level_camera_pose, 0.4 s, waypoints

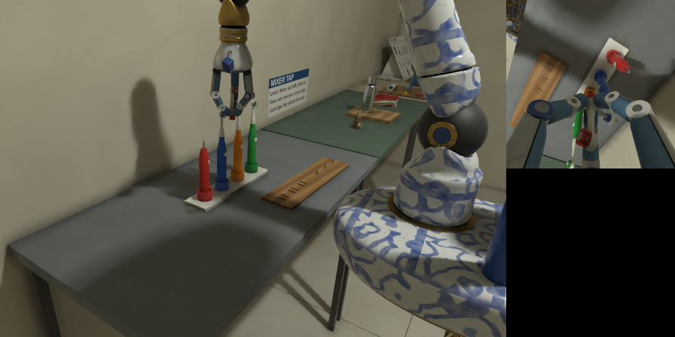R -39 234 845, 0 100 0, -83 0 56, 8, tips 0 -12 146, 11 6 146, -10 6 146. Base. Camera 1274, 1 41 91, 100 -4 0
R490559461500600500417500556008t500500500i500500500m500500500 B500500500

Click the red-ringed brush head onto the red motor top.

R476566456500600500416500555000t500507497i490494494m509496495
